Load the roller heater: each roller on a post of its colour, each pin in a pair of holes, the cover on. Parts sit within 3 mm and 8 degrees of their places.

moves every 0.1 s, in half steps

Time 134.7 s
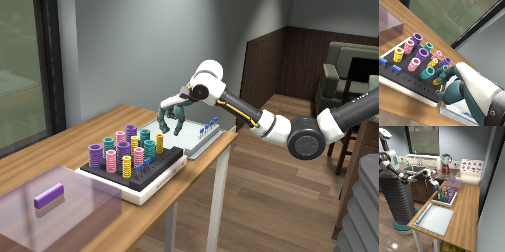C524 R491611501501600503413499549020t515529624i524564626m507565625r490540566l479539560e582593464

R553516593499498502500
R552514592497498501500
R553514593
R553514593500498500500
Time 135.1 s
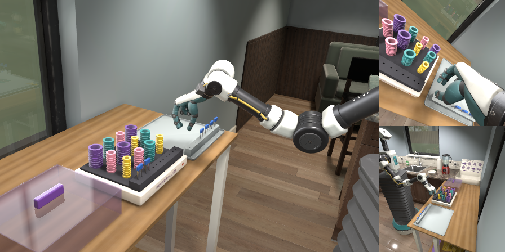C524 R502614521500600502412499548020t515529624i524564626m507565625r490540566l479539560e593595481

R553516593500498500500
R552514592497498501500
R553516591
R547516580
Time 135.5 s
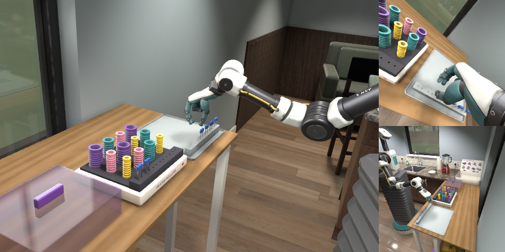C524 R513619541500600500411500546020t515529624i524564626m507565625r490540566l479539560e604592496

R537520562500498500500
R522520537
R511520513500500500500
R504510500
